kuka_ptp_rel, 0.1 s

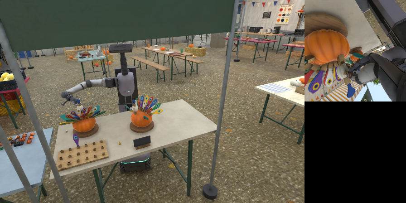R joints 102 123 77 87 -24 -90 151, 299 -460 224, 92 39 -1, -35 79 -50, 5, tips 12 28 104, 19 41 104, 5 49 105, -9 36 47. Torso joints 769. Base. Camera 1842 119 936, -90 7 -43, 10 99 -5

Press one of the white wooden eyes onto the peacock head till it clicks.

PTP_REL {A1 1.13, A2 -0.58, A3 -1.96, A4 -1.21, A5 1.35, A6 -0.78, A7 -2.22}
GRIP(0.0)
